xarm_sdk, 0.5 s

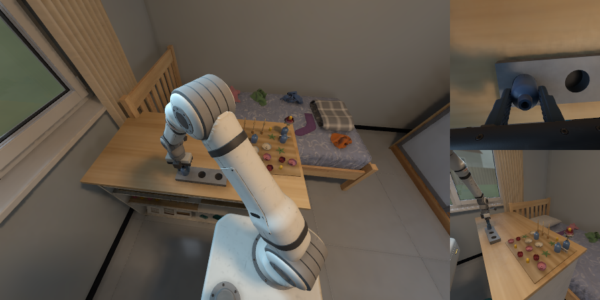R 363 442 67, 0 -1 -100, 6 -100 1, 38. Base. Camera -3 163 757, 60 11 -79, 17 -98 0
arm.set_servo_cartesian([362.8, 442.3, 67.4, 179.6, -0.1, 3.4])
arm.set_gripper_position(297)
base.move(0.0, 0.0, 0.0)

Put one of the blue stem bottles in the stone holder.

arm.set_servo_cartesian([363.0, 442.5, 57.5, 179.6, -0.1, 3.4])
arm.set_gripper_position(0)
